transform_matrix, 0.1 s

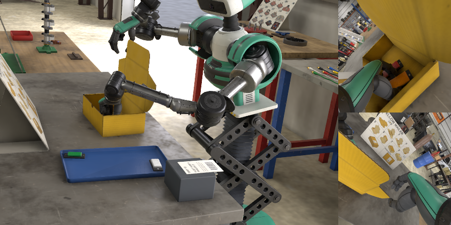R 476 -143 249, 1 -14 -99, 100 8 -1, 28, tips 15 26 124, 23 68 125, 6 69 125, -10 40 66, -21 40 59. L 559 87 20, -1 -1 -100, 13 99 -1, 29, tips 15 -23 125, 24 -67 126, 7 -68 125, -10 -43 56, -22 -42 51. Base. Camera 1019 1712 688, -36 -87 -34, -93 35 9
right matrix: -0.079 0.997 0.006 0.476 0.988 0.079 -0.136 -0.143 -0.136 -0.005 -0.991 0.249; gripper: 0.028; thumb: 0.015 0.026 0.124; index: 0.023 0.068 0.125; middle: 0.006 0.069 0.125; ring: -0.010 0.040 0.066; little: -0.021 0.040 0.059
left matrix: -0.991 0.135 -0.007 0.559 0.135 0.991 -0.007 0.087 0.006 -0.008 -1.000 0.020; gripper: 0.029; thumb: 0.015 -0.023 0.125; index: 0.024 -0.067 0.126; middle: 0.007 -0.068 0.125; ring: -0.010 -0.043 0.056; little: -0.022 -0.042 0.051
base: 0.000 0.000 0.000

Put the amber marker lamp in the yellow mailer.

right matrix: -0.079 0.997 0.005 0.476 0.987 0.079 -0.136 -0.142 -0.136 -0.005 -0.991 0.248; middle: 0.007 0.068 0.125; ring: -0.010 0.041 0.066; little: -0.022 0.039 0.059
left matrix: -0.991 0.133 -0.008 0.558 0.133 0.991 -0.003 0.088 0.008 -0.004 -1.000 0.016; gripper: 0.030; thumb: 0.015 -0.023 0.124; index: 0.024 -0.069 0.126; middle: 0.007 -0.069 0.126; little: -0.022 -0.042 0.052
